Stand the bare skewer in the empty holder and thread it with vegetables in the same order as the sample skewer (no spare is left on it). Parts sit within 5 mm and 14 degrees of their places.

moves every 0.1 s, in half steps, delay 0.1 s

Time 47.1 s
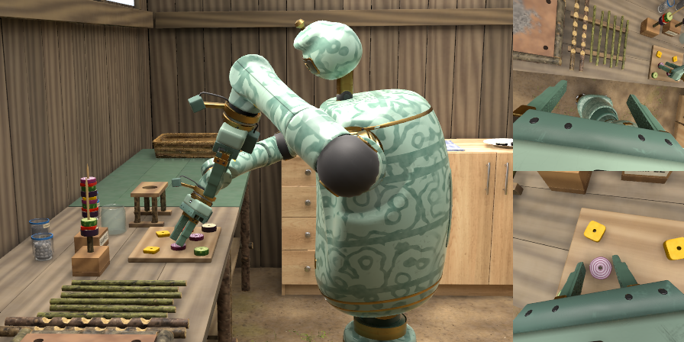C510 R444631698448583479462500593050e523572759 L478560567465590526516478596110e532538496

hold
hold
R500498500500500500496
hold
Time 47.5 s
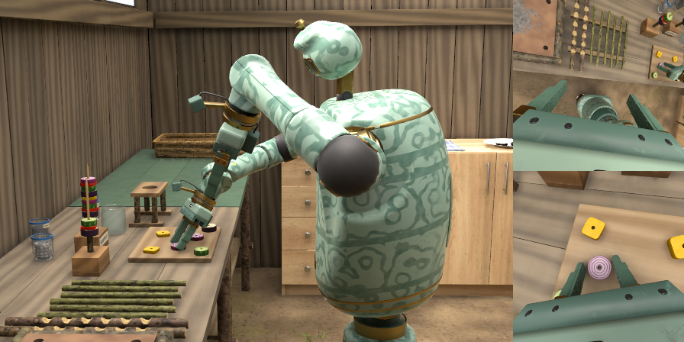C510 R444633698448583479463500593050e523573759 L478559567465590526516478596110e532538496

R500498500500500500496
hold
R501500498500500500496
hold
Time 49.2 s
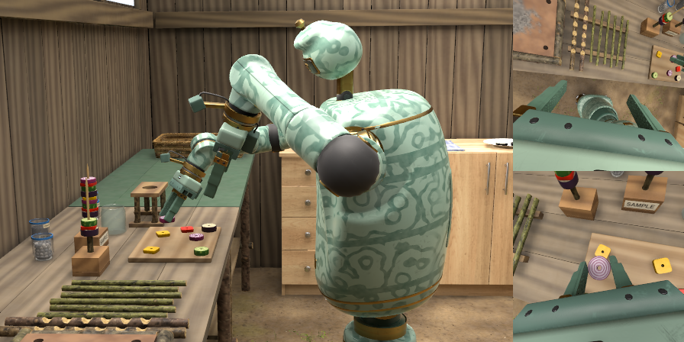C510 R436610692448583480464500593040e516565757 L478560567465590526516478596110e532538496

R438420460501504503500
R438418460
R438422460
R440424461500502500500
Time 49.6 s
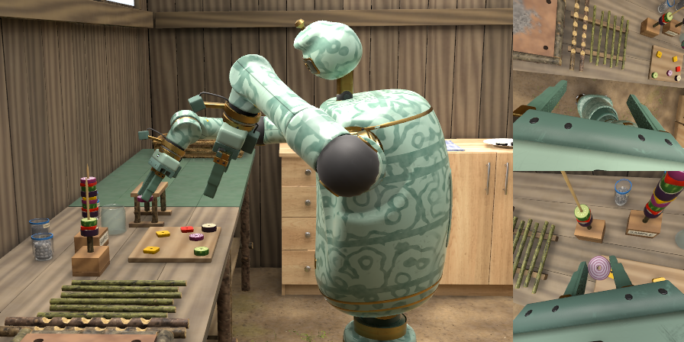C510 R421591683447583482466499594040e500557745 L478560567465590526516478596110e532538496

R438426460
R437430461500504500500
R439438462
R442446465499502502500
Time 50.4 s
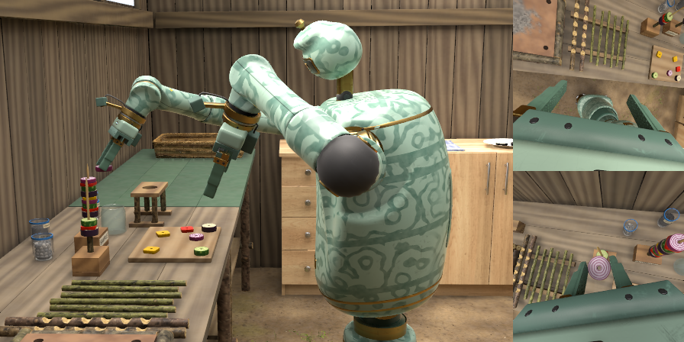C510 R400571670447583483468500595040e485544723 L478560567465590526516478596110e532538496

hold
hold
R484500495
R466500490
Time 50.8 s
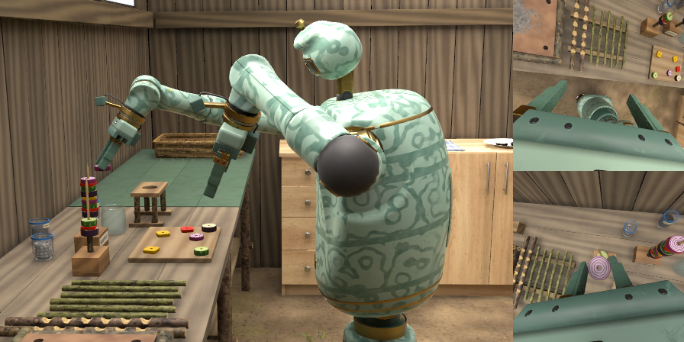C510 R399571670447583482468500595040e485544721 L478559567465590526516478596110e532538496

R455504488
R455510488
R469520492
R486532496
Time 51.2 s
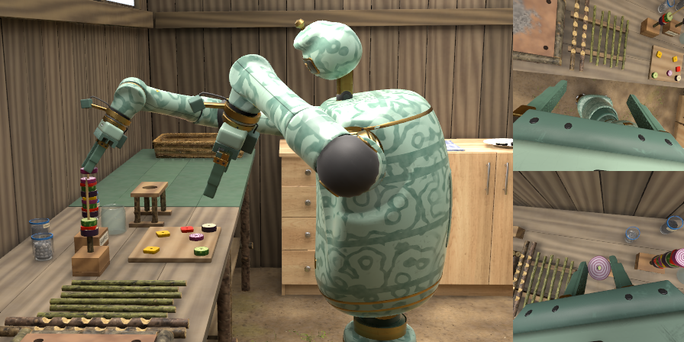C510 R391573668448583482468500595040e482543713 L478560567465590526516478596110e532538496

R497544501
R500556500
R501572503
R501588503
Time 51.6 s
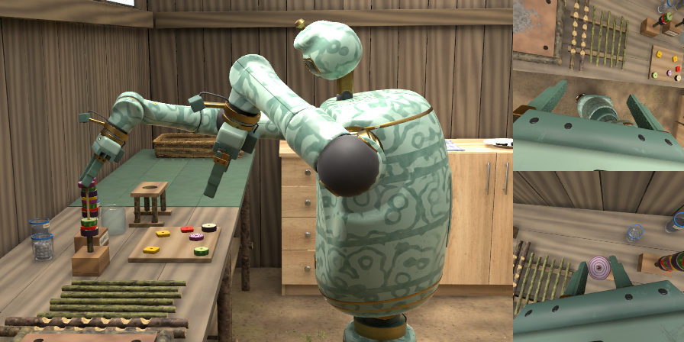C510 R390583667447583483468500595040e481548712 L478559567465590526516478596110e532538496

R502586501
R500572500
R500552500
R503532499
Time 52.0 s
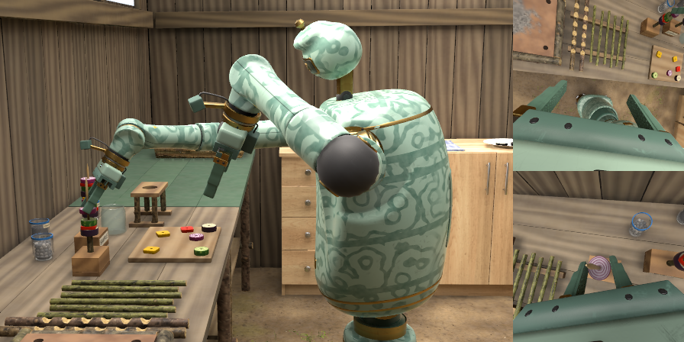C510 R390600668447583482468500595040e482558713 L478560567465590526516478596110e532538496

R503514499500502500500
hold
hold
hold
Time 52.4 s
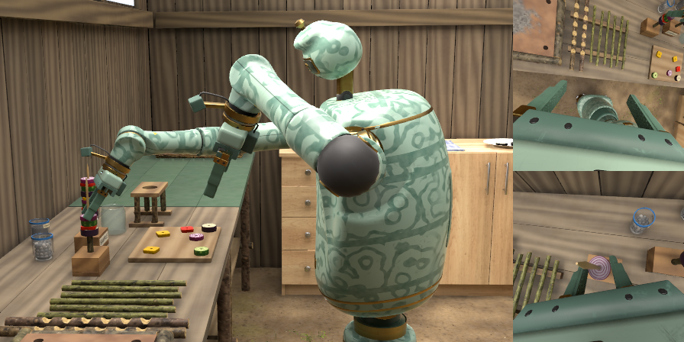C510 R390603667447583483469500595040e482560713 L478559567465590526516478596110e532538496

R500500500500500500514
hold
hold
R502498501
R509496504
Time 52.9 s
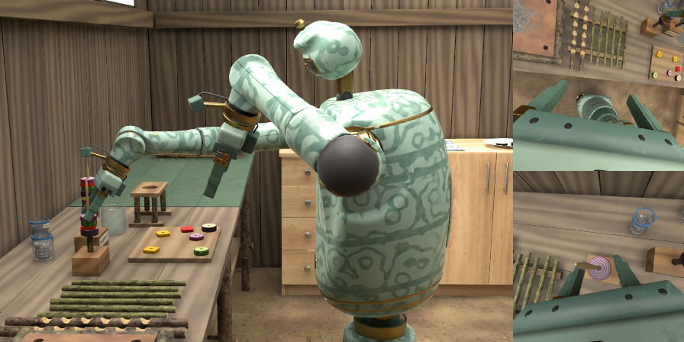C510 R390603667447583483469500595054e482560713 L478560567465590526516478596110e532538496

R523492508
R544490517
R565488525500504500500
R571494530500510500500
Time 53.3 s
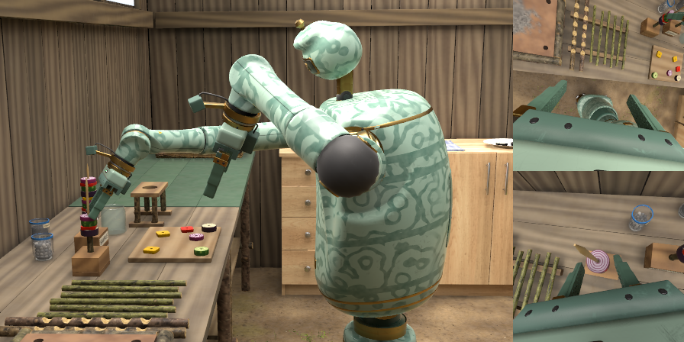C510 R395602669447583483469499595054e484560719 L478560567466590526516478596110e532538496

R566502531500518500500
R553512532499524497500
R545522534499530497500
R542528535500534500497
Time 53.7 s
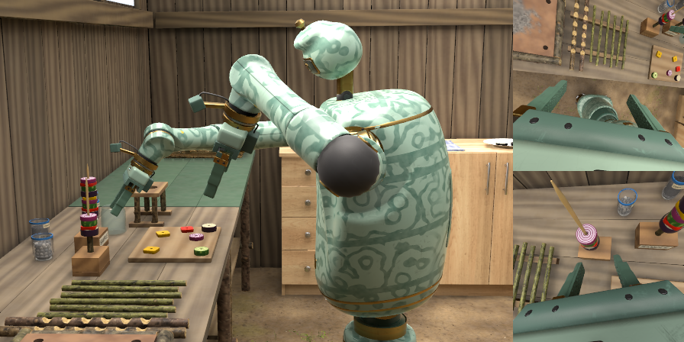C510 R409603676445583490483500598054e491561733 L478560567465590526516478596110e532538496

R542530535500536500500
R544534536500536500500e513494520
R544540536502534501500e511482519
R544546538502532501500e511480519
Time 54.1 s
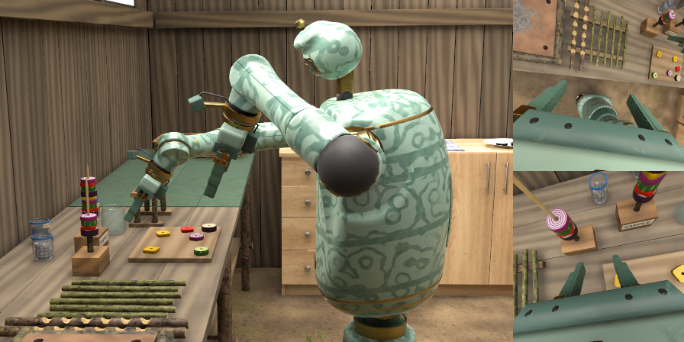C510 R416609683444583503505500600051e494562737 L478560567465590526516478596110e532538496

R545552537499530502500e511484517
R541550532499526502500e508488513
R530538524502518501500e505494508
R517524514500510500500e502500504
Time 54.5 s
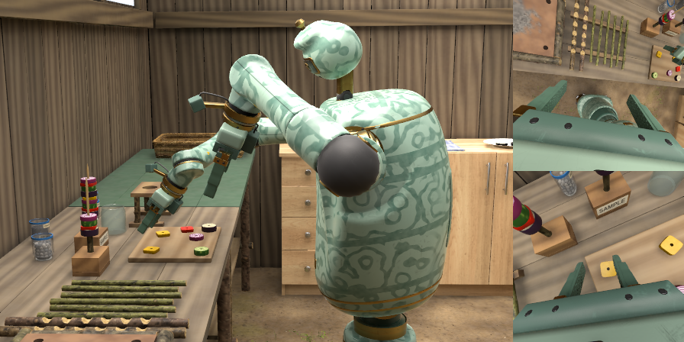C510 R425619690444581515526500597051e496558741 L478559567465590526516478596110e532538496

R507510504500504500500
hold
hold
hold
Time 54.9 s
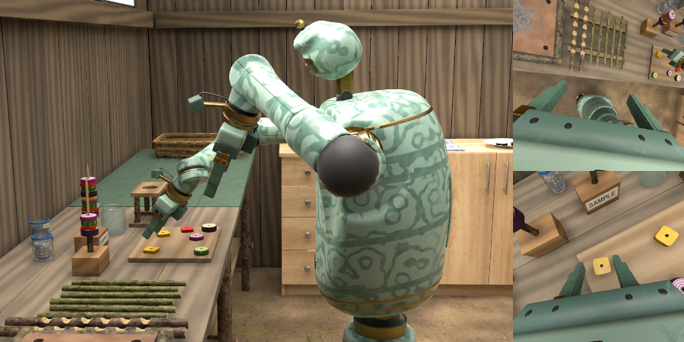C510 R427622692445581518530500595051e496559741 L478559567465590526516478596110e532538496

hold
R496512502500500500497
R493526503500500500496
R493536503
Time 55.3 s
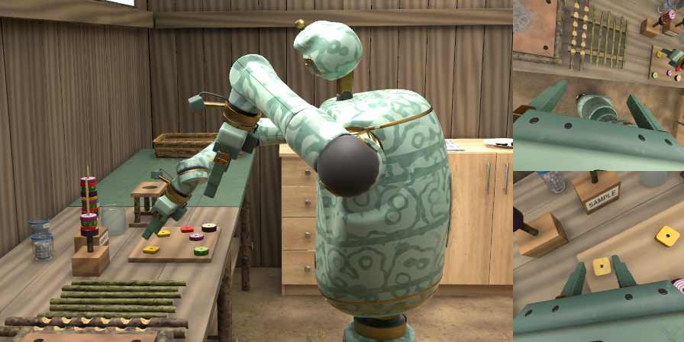C510 R426625692445581518530500595047e496560740 L478559567465590526516478596110e532538496

R496538502
R499534502
R500528500e497506493
R500514500500500500497
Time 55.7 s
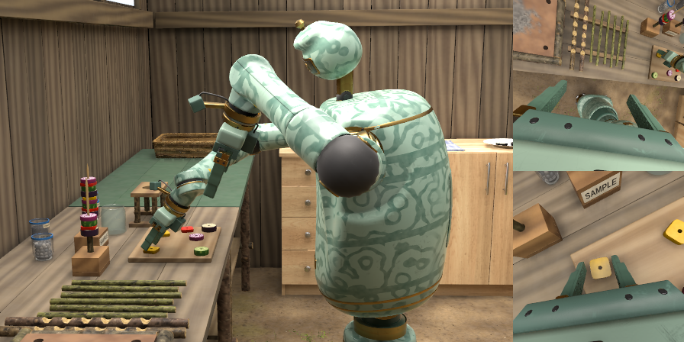C510 R426632693445581518530500595047e496564739 L478559567465590526516478596110e532538496

hold
hold
R502500501500500500496
hold
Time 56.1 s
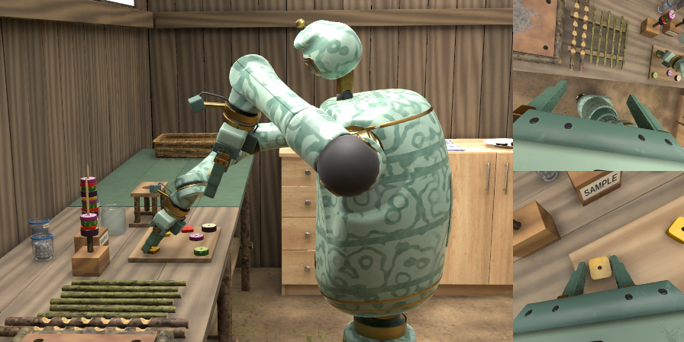C510 R426632693445581518530500595040e496563739 L478560567465590526516478596110e532538496

R501500498500500500496
R501498498
R500498500500500500496
hold
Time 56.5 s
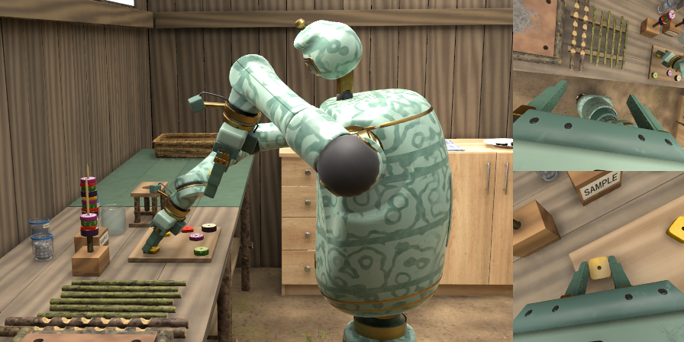C510 R426632692445581518530500595037e496563739 L478560567465590526516478596110e532538496

hold
R503498499500500500506
hold
hold
R500500500
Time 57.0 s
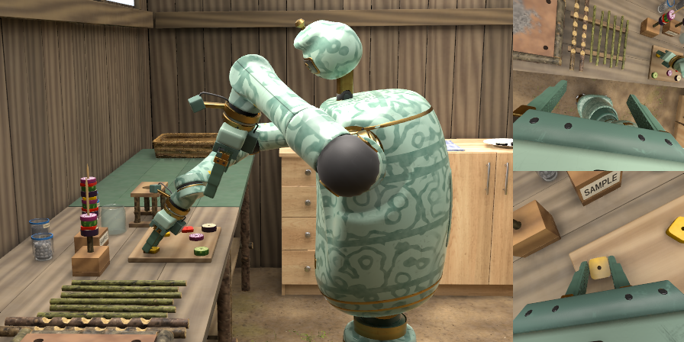C510 R426632693445581518530500595036e496563739 L478560567465590526516478596110e532538496

R500496500
R500482500
R498462499500498500500
R494434494500496500500
R490414486500492500500
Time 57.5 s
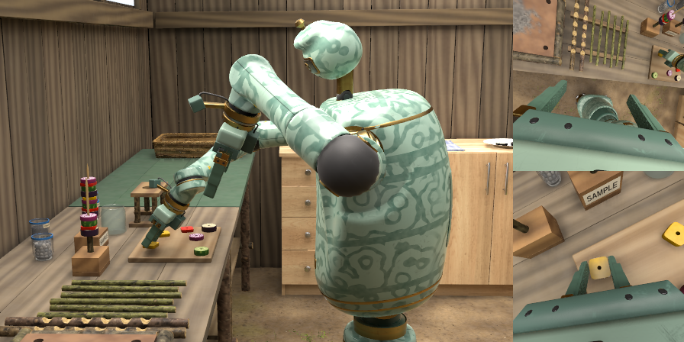C510 R425627692445581517530500596036e496561739 L478560567465590526516478596110e532538496

R482402476500488500500
R476402468500486500500
R469404460500482500500
R466404457500480500500
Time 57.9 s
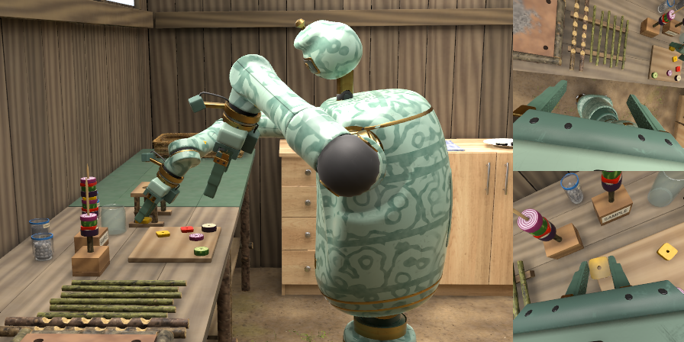C510 R420605686443581512519500598036e494550738 L478560567465590526516478596110e532538496

R465404455499480502500
R463408457499482502500
R461412458499482502500e480454461
R457416460500484500500
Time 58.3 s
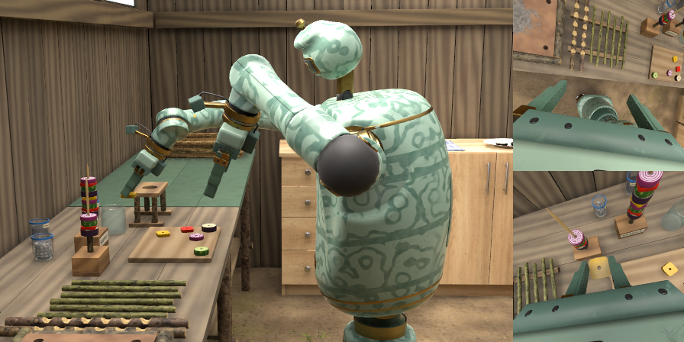C510 R413588678442581504507500600036e491543733 L478560567465590526516478596110e532538496

R453422462500484500500
R452434464499486502500
R458452473501490503500
R468470484501494503500
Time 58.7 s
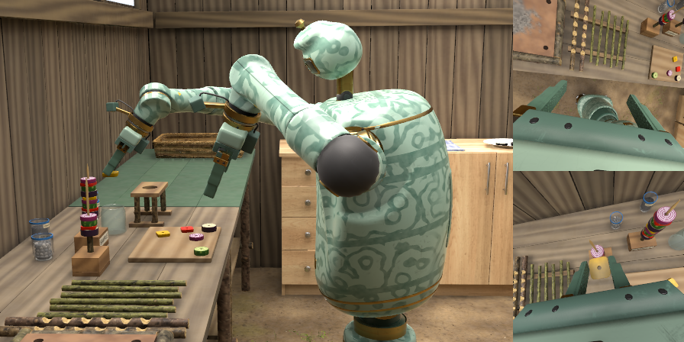C510 R403573669442581498496500600036e486534721 L478560567465590526516478596110e532538496

R483486494
hold
hold
hold
R486500500
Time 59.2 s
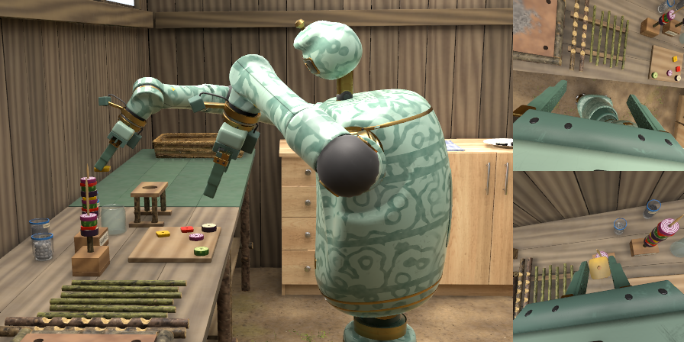C510 R400571669441581497495500600036e485534719 L478560567465590526516478596110e532538496

R468502498
R454504497
R454508497500500500500
R468518498
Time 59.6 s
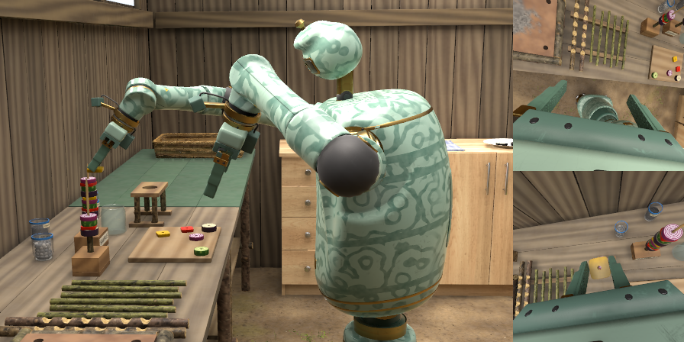C510 R395572668442581497495500600036e483535714 L478560567465590526516478596110e532538496

R484528499
R494538501
R500548500
R502566501
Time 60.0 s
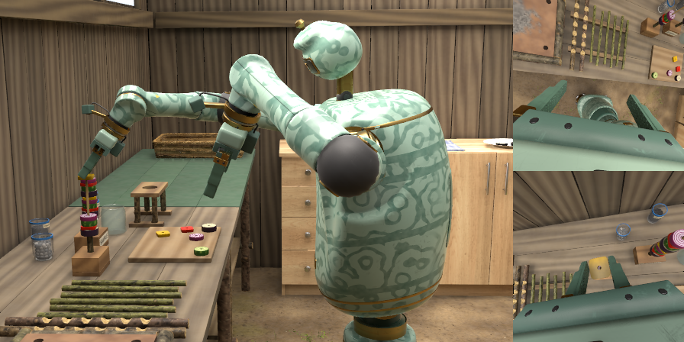C510 R390577668442581497495500600036e482539710 L478559567465590526516478596110e532538496

R502580501
R502580501
R502566501
R503548499
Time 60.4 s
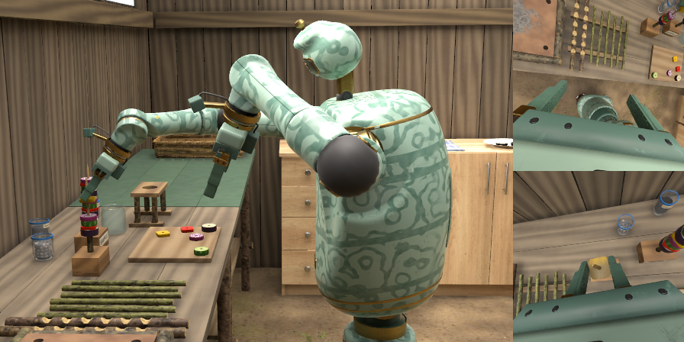C510 R390592668442581497495500600036e481547712 L478560567465590526516478596110e532538496

R503530499
R500514500
hold
hold
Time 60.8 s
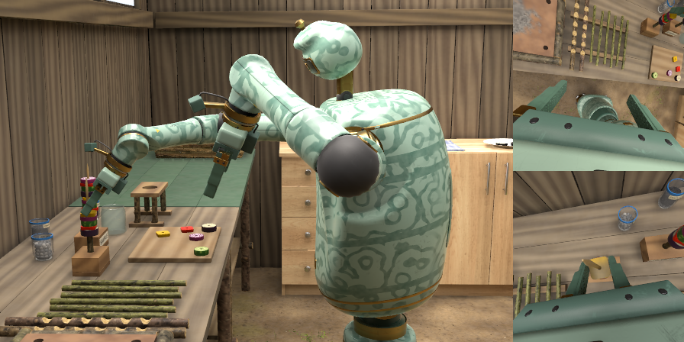C510 R390600668442581497495500600036e481551711 L478559567465590526516478596110e532538496

R502500501
hold
R502500501500500500514
hold
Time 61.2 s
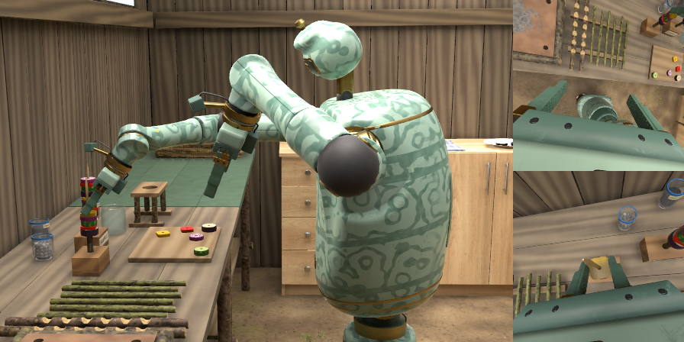C510 R390600668442581497495500600040e481551712 L478560567465590526516478596110e532538496

hold
hold
R503496499
R519494500
R541490503
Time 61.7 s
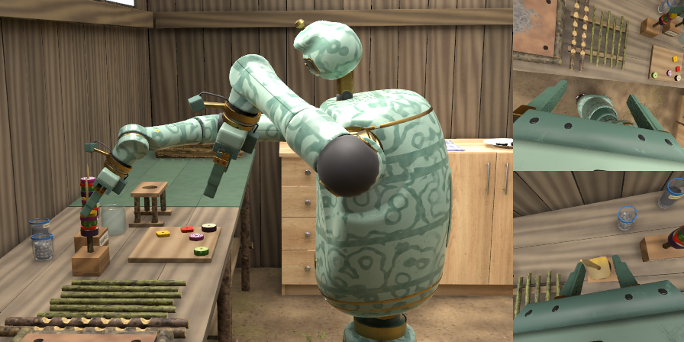C510 R391600668442581497495500600050e482551713 L478560567465590526516478596110e532538496

R568486513
R587488528
R592496550501502498500
R586506570499502497503
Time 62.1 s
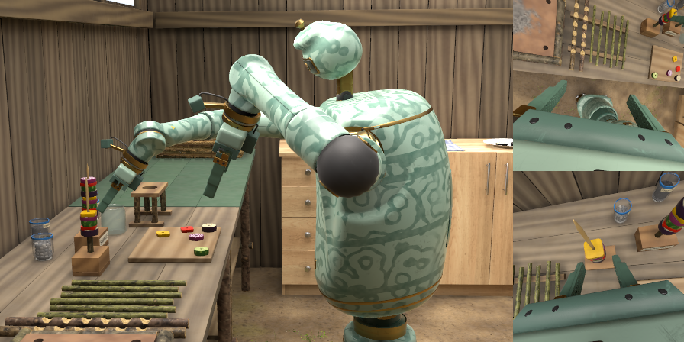C510 R403598671441581497495500600050e486548724 L478560567465590526516478596110e532538496

R580514583499504497500
R578518589
R574520591501504496500
R573520590
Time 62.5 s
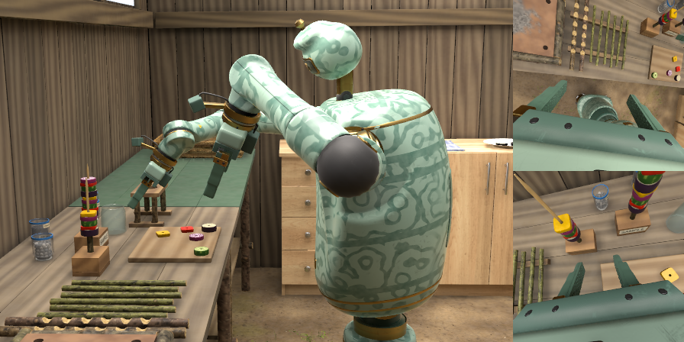C510 R419600687442581498497500600053e498548743 L478560567466590526516478596110e532538496

R573520590501504498500
R574518591501504498503
R574516589501504498500
R575518590499504497500
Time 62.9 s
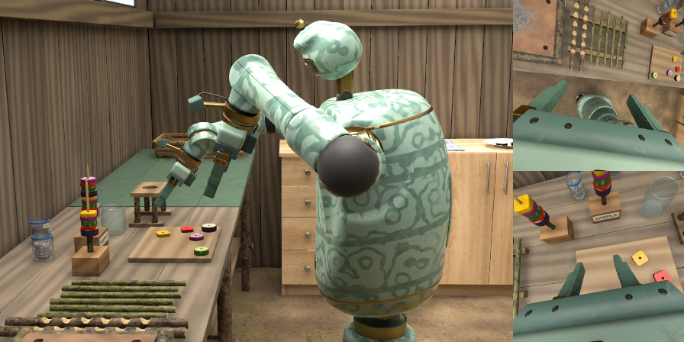C510 R434604705443582500499500600056e515551758 L478560567466590526516478596110e532538496

R574520589499504497500
R570522586501504498500
R567530584501504498500
R563538579501504498503
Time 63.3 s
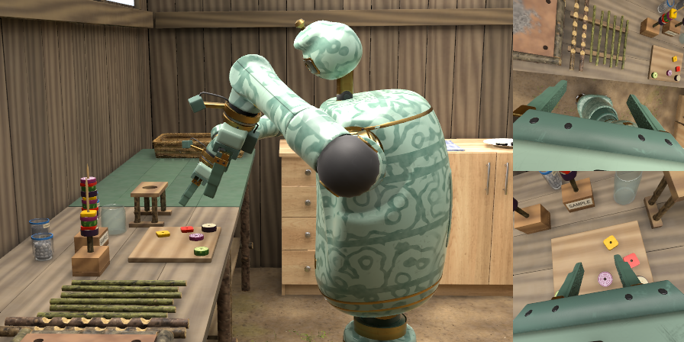C510 R449608724444583501502500600056e536552768 L478559567465590526516478596110e532538496

R557548570501504498500
R551552562501504498500
R535546545
R524534530498502499500
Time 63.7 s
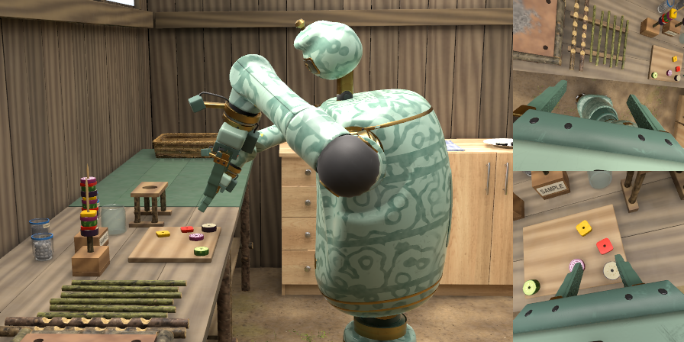C510 R462618740444583503505499600059e555553770 L478559567465590526516478596110e532538496

R511518512
R505506503
hold
hold
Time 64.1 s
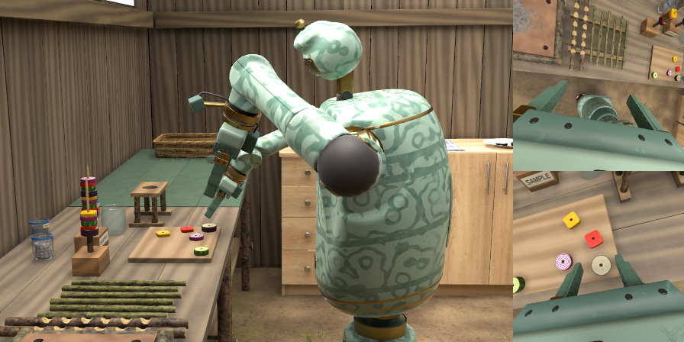C510 R464622742445583503506500600059e557553770 L478559567465590526516478596110e532538496

hold
hold
R498500499
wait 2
R501498498
hold
R500500500500500500497
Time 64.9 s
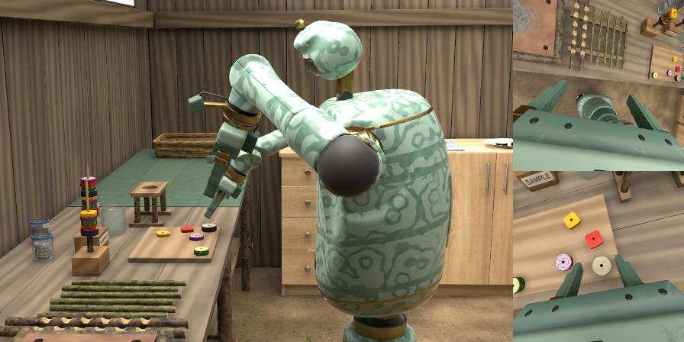C510 R464622742445583503506500600059e556553770 L478559567465590526516478596110e532538496

R497514501
R494528501
R494536501502500501500
R497540501502500501497
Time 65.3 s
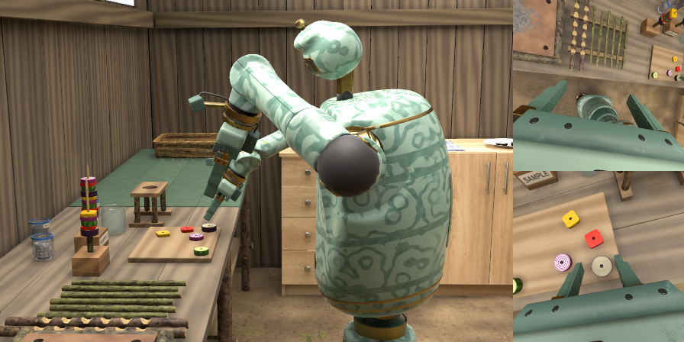C510 R463625742445583503506500600056e555554770 L478559567465590526516478596110e532538496

R500536500
R500528500
R500514500
hold
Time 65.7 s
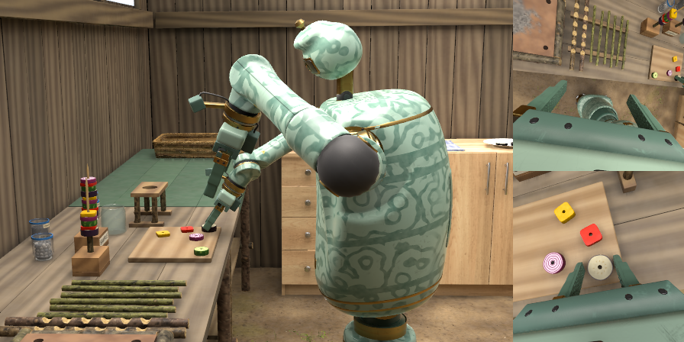C510 R462632742445583503506500600053e552555770 L478559567465590526516478596110e532538496

hold
R500498500500500500496
hold
hold
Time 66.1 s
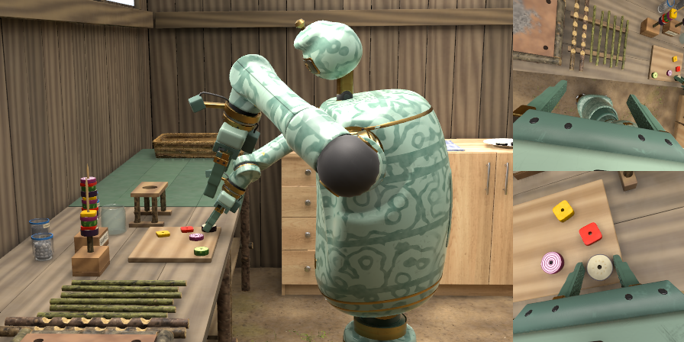C510 R462633742445583503506500600049e551556770 L478559567465590526516478596110e532538496

R501498498500500500496
hold
R502500501500500500496
R502500501
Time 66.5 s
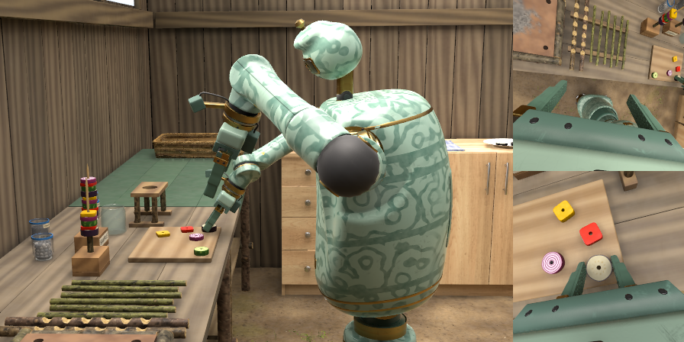C510 R462633742445583503506500600046e551556770 L478559567465590526516478596110e532538496

R502500501500500500496
hold
R500498500500500500506
hold
hold
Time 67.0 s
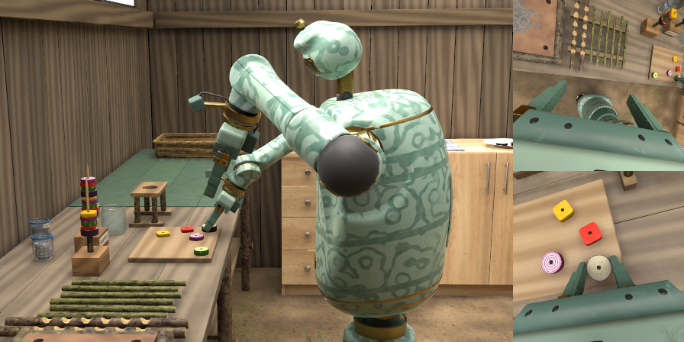C510 R463633742445583503506500600043e551556770 L478560567465590526516478596110e532538496

R498482499
R498462496500498500500
R492438487500496500500
R480424475500494500500
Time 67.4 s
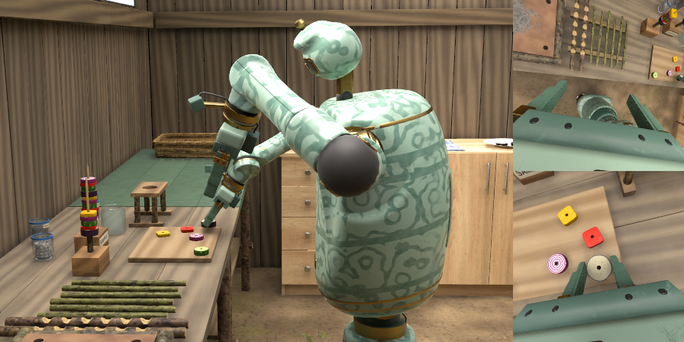C510 R462628742445583503505500600043e552555770 L478559567465590526516478596110e532538496

R462424459500492500500
R449434443500490500500e441488495
R439440432500488500500
R436444430502488501500
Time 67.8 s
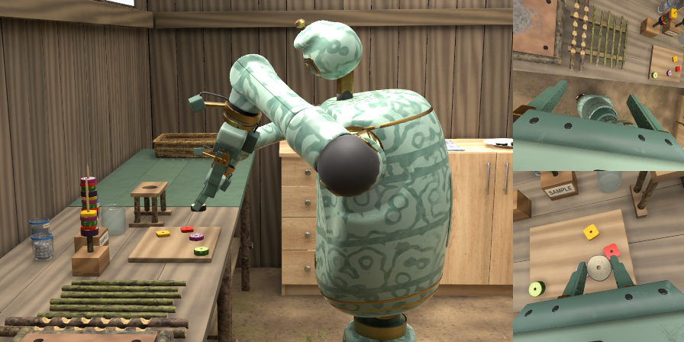C510 R454613732444583500499499600043e547553770 L478559567465590526516478596110e532538496

R437450425500490500500
R435448427499490502500
R435448427499490502500
R435446427499488502500
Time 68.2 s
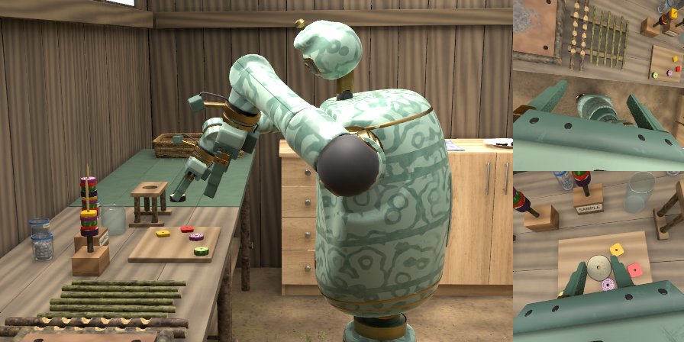C510 R440602717445583496491499600043e529550765 L478560567465590526516478596110e532538496

R435446427500488500500e422474459
R437448428500490500500e425470454
R439448429500490500500e430472450
R437446428499490502500e432472444
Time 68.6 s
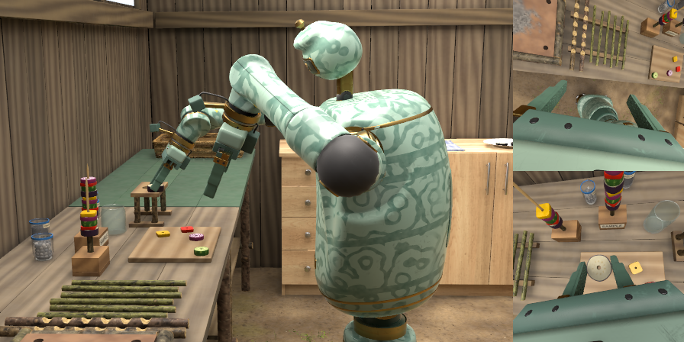C510 R425590700446583491482500598043e509544754 L478560567465590526516478596110e532538496

R437448428501490503500
R437450428501490503500
R439452429500490500500
R442452431500490500500
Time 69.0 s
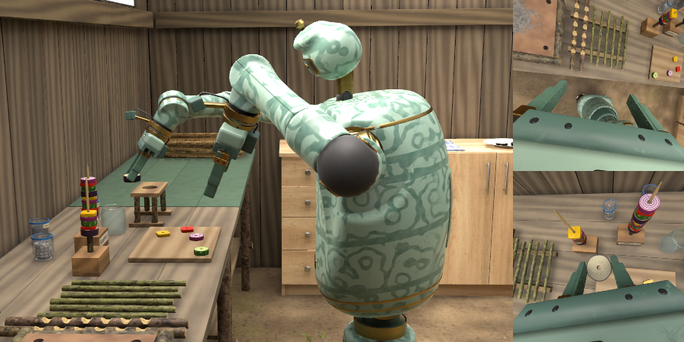C510 R412580685446583487475499597043e496538740 L478560567465590526516478596110e532538496

R445456433499490502500
R449462438499492502500
R460472452499494502500
R473482468501496503500
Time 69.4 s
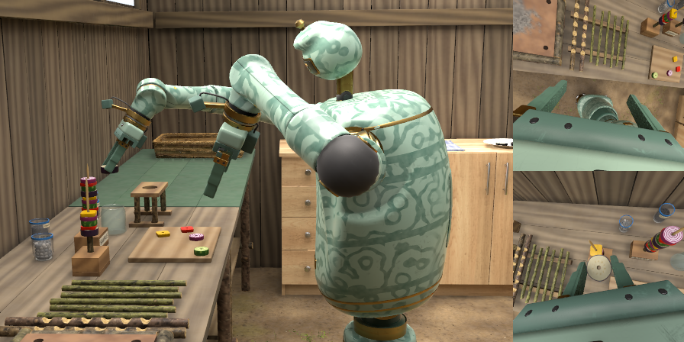C510 R402573673447584484470500595043e489536728 L478560567465590526516478596110e532538496

R488490485
hold
hold
R500500500
R500500500
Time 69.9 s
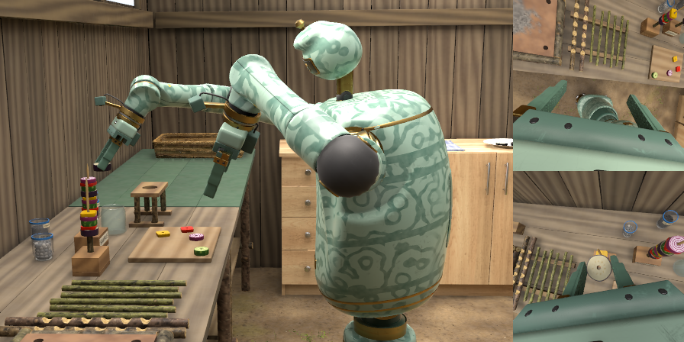C510 R400571670447583483469499595043e487535723 L478560567465590526516478596110e532538496

R498500499
R488500497
R472500491
R460502488
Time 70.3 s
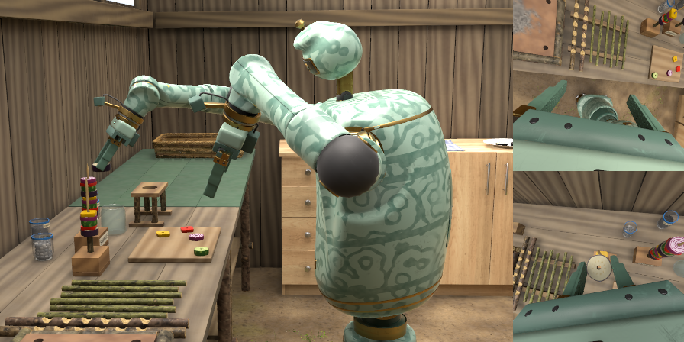C510 R399571670447583483469499595043e486535722 L478559567465590526516478596110e532538496

R455506488500500500500
R468518491
R484528495
R496536499
